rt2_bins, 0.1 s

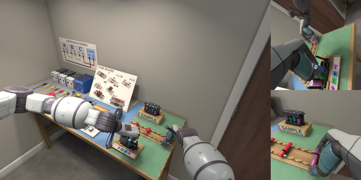R 824 -131 888, -1 46 -89, 100 2 0, 40, tips 21 15 153, 22 95 154, 9 56 78. L 647 29 945, 29 22 -93, -70 71 -5, 4, tips 22 -40 153, 24 -73 154, 9 -55 79. Base. Camera 144 -287 1622, 75 44 -50, 52 -85 4

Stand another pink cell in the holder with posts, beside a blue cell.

0 128 126 132 128 128 128 202 128 128 128 128 128 128 128 128 128 128 128 128 128 128 128 255 127 130 129 128 125 129 128 128 128 128 128 128
